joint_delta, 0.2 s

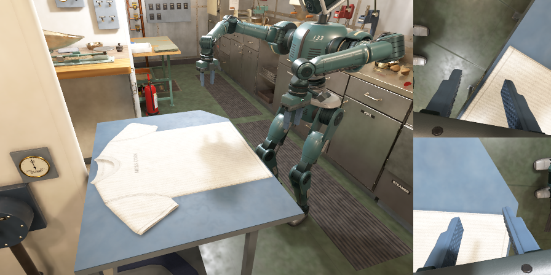R joints 108 42 -115 81 -74 80 -55, 535 -272 1029, -1 0 -100, -100 0 1, 50. L joints 113 44 -123 80 -70 77 -61, 537 306 1037, 0 0 -100, 100 0 0, 50. Torso joints 444. Base. Camera 1268 831 1490, -47 -71 -52, -83 55 0

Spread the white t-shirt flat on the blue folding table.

R500500500500500500499500 L500499500500500500500500 B500495504
